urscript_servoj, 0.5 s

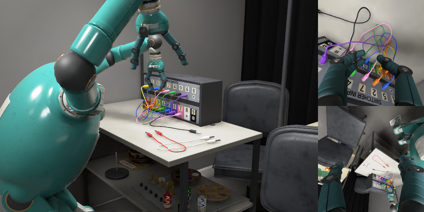R joints 107 129 -28 102 139 -115 -116, 280 -402 392, 24 24 -94, -83 55 -7, 126, tips 0 -75 146, 12 74 147, -12 74 147. L joints 108 82 -54 103 100 -107 8, 501 300 183, 4 5 -100, -76 65 0, 26, tips 0 22 145, 12 -21 146, -12 -21 147. Torso joints 366. Base. Camera -26 -1320 490, 31 92 -23, 95 -32 0
servoj([1.8671, 2.2464, -0.4888, 1.7870, 2.4307, -2.0087, -2.0325]) # right
rq_move(0) # right
set_thumb([0.000, -0.075, 0.146]) # right
set_index([0.012, 0.074, 0.147]) # right
set_middle([-0.012, 0.074, 0.147]) # right
servoj([1.8933, 1.4397, -0.9489, 1.8038, 1.7473, -1.8722, 0.1399]) # left
rq_move(202) # left
set_thumb([0.000, 0.022, 0.145]) # left
set_index([0.012, -0.021, 0.146]) # left
set_middle([-0.012, -0.021, 0.147]) # left
set_torso([0.366])
set_base([0.000, 0.000, 0.0000])

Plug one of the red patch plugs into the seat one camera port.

servoj([1.8670, 2.2453, -0.4858, 1.7842, 2.4306, -2.0109, -2.0319]) # right
servoj([1.9837, 1.2207, -1.1187, 1.9779, 1.7555, -1.7638, 1.0469]) # left
set_middle([-0.012, -0.021, 0.146]) # left
set_base([0.000, 0.000, -0.0002])
